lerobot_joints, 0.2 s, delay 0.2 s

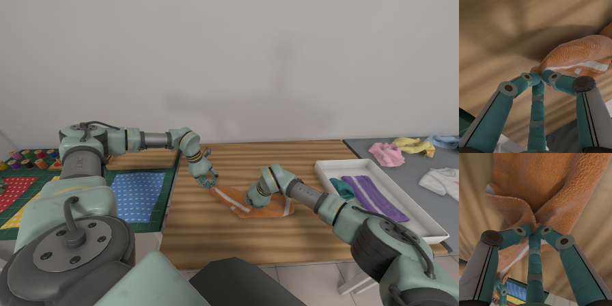R joints 71 -14 -96 60 -128 72 42, 489 239 824, 11 31 -94, -95 -23 -19, 1, tips 0 -15 147, 5 2 149, -5 1 149. L joints 70 76 -90 99 -107 71 -44, 432 430 853, 11 -23 -97, 69 -68 24, 4, tips 0 19 147, 4 2 148, -6 1 148. Torso joints 393. Base. Head 37 39. Camera 94 56 1438, 62 47 -63, 61 -80 0
{"right_j1.pos": 71.3, "right_j2.pos": -14.3, "right_j3.pos": -95.7, "right_j4.pos": 60.3, "right_j5.pos": -127.9, "right_j6.pos": 71.6, "right_j7.pos": 42.5, "right_grip.pos": 1, "right_thumb_x.pos": 0.0, "right_thumb_y.pos": -14.9, "right_thumb_z.pos": 147.1, "right_index_x.pos": 5.2, "right_index_y.pos": 2.2, "right_index_z.pos": 148.9, "right_middle_x.pos": -5.0, "right_middle_y.pos": 1.4, "right_middle_z.pos": 148.9, "left_j1.pos": 70.0, "left_j2.pos": 76.1, "left_j3.pos": -90.2, "left_j4.pos": 99.2, "left_j5.pos": -106.9, "left_j6.pos": 70.8, "left_j7.pos": -44.5, "left_grip.pos": 3, "left_thumb_x.pos": 0.0, "left_thumb_y.pos": 19.0, "left_thumb_z.pos": 146.6, "left_index_x.pos": 4.1, "left_index_y.pos": 2.0, "left_index_z.pos": 147.6, "left_middle_x.pos": -5.9, "left_middle_y.pos": 1.3, "left_middle_z.pos": 148.3, "t1.pos": 392.8, "forward.pos": 0.0, "left.pos": 0.0, "turn_left.pos": 0.0, "pan.pos": 37.3, "tilt.pos": 39.1}

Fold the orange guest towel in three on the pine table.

{"right_j1.pos": 73.5, "right_j2.pos": -12.6, "right_j3.pos": -95.2, "right_j4.pos": 64.5, "right_j5.pos": -127.8, "right_j6.pos": 73.4, "right_j7.pos": 44.1, "right_grip.pos": 15, "right_thumb_x.pos": 0.0, "right_thumb_y.pos": 4.7, "right_thumb_z.pos": 136.5, "right_index_x.pos": -21.7, "right_index_y.pos": -12.8, "right_index_z.pos": 128.0, "right_middle_x.pos": 21.9, "right_middle_y.pos": -12.4, "right_middle_z.pos": 128.0, "left_j1.pos": 71.6, "left_j2.pos": 76.4, "left_j3.pos": -89.5, "left_j4.pos": 100.5, "left_j5.pos": -107.6, "left_j6.pos": 73.2, "left_j7.pos": -44.1, "left_grip.pos": 14, "left_thumb_x.pos": 0.0, "left_thumb_y.pos": 1.7, "left_thumb_z.pos": 138.0, "left_index_x.pos": -22.5, "left_index_y.pos": 13.1, "left_index_z.pos": 127.9, "left_middle_x.pos": 22.0, "left_middle_y.pos": 13.0, "left_middle_z.pos": 128.2, "t1.pos": 392.8, "forward.pos": 0.0, "left.pos": 0.0, "turn_left.pos": 0.0, "pan.pos": 37.2, "tilt.pos": 39.1}
